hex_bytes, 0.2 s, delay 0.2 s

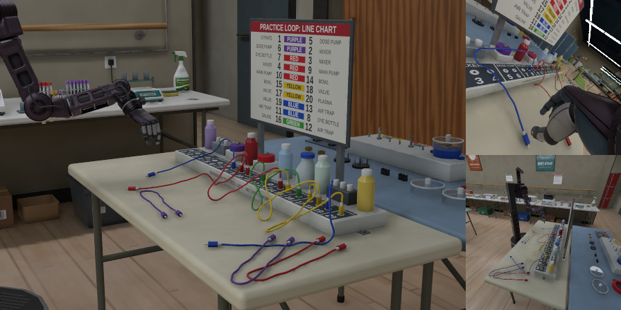R -260 416 1998, 15 99 -3, 75 -14 -65, 13, tips 12 21 104, 13 58 105, 6 36 62, -8 34 55, -18 33 50. Base. Camera 526, 0 22 97, 100 0 0

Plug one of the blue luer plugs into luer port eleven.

7EB8158B18307E17EDD6F800800800800800800800800800800800800800800800800800800
